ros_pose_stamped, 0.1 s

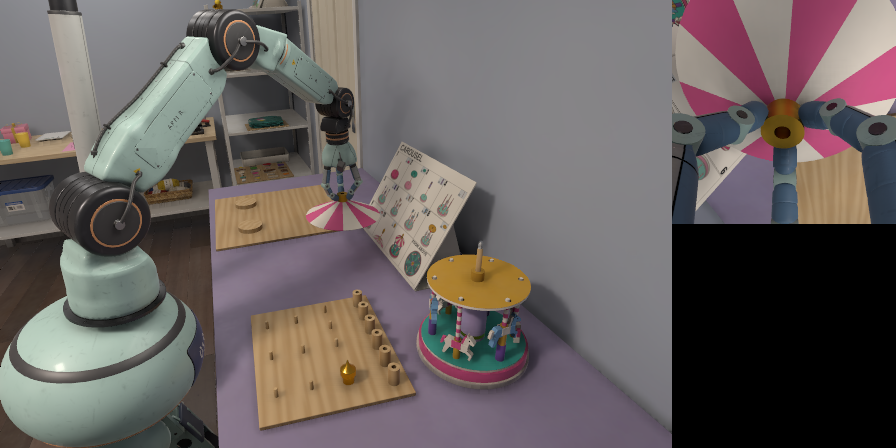R 491 338 187, 4 5 -100, -74 67 1, 25, tips 0 -21 146, 17 10 147, -17 11 146. Base. Camera 198 -738 616, 22 88 -42, 96 -27 -5
pose: {position: {x: 0.4911, y: 0.3378, z: 0.1873}, orientation: {x: -0.403, y: 0.915, z: 0.016, w: 0.029}}
gripper: {position: 0.0246}
thumb: {thumb_x: 0.0000, thumb_y: -0.0209, thumb_z: 0.1463}
index: {index_x: 0.0173, index_y: 0.0101, index_z: 0.1466}
middle: {middle_x: -0.0168, middle_y: 0.0106, middle_z: 0.1460}
base: {forward: 0.0000, left: 0.0000, turn_left: 0.000}

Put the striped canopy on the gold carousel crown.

pose: {position: {x: 0.5098, y: 0.2801, z: 0.2133}, orientation: {x: -0.367, y: 0.930, z: 0.009, w: 0.028}}
gripper: {position: 0.0099}
thumb: {thumb_x: 0.0000, thumb_y: -0.0166, thumb_z: 0.1445}
index: {index_x: 0.0119, index_y: 0.0061, index_z: 0.1443}
middle: {middle_x: -0.0126, middle_y: 0.0081, middle_z: 0.1440}
